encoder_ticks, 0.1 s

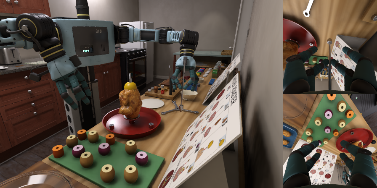R joints 81 76 -76 116 96 -74 -107, 464 -257 1014, 21 31 -93, -83 56 -1, 52, tips 18 -34 131, 19 34 131, -19 34 131, -19 -34 131. L joints 86 46 -87 86 97 -68 -117, 572 156 976, 17 -37 -92, 91 42 0, 61, tips 18 39 131, 19 -38 131, -19 -9 130, -19 9 130. Torso joints 708. Base. Camera 929 -463 1197, -66 67 -34, 71 70 -2
2972,2914,1181,3368,3144,1203,830,52,18,-34,131,19,34,131,-19,34,131,-19,-34,131,3024,2566,1056,3025,3156,1274,714,61,18,39,131,19,-38,131,-19,-9,130,-19,9,130,708,0,0,2048

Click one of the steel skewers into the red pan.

2972,2915,1181,3368,3144,1203,830,52,18,-35,131,19,33,130,-19,34,131,-19,-34,131,3002,2479,1077,3011,3199,1227,543,60,18,38,131,19,-38,131,-19,-4,128,-19,4,128,709,0,0,2048
